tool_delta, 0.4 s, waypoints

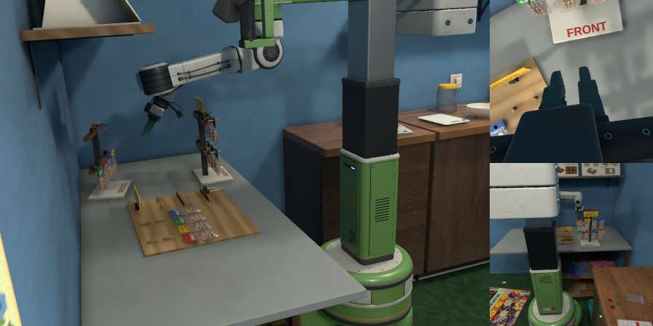R -410 409 1825, -52 85 -1, -5 -1 100, 20. Base. Camera 1459, -2 29 96, 100 6 0

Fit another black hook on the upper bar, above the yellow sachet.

R365438521501505498500 B500500500
